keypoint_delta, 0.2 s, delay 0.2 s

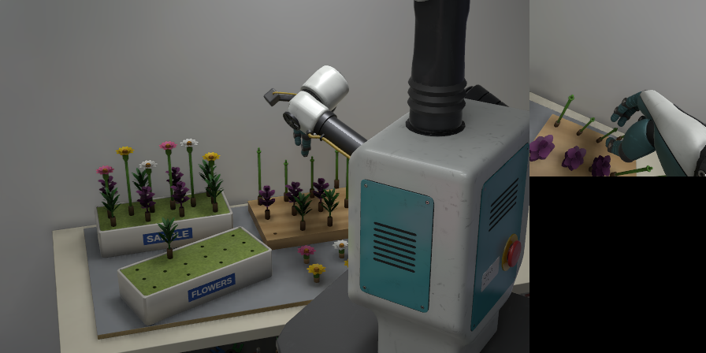R 65 806 1712, -6 99 13, -11 -14 98, 26, tips 15 26 124, 24 67 125, 6 67 125, -10 40 66, -21 39 59. Base. Camera 989, -1 46 89, 100 2 0

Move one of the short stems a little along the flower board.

R557505555489500504518497511t500500500i500500500m500500500r500500499l500500500 B500500500
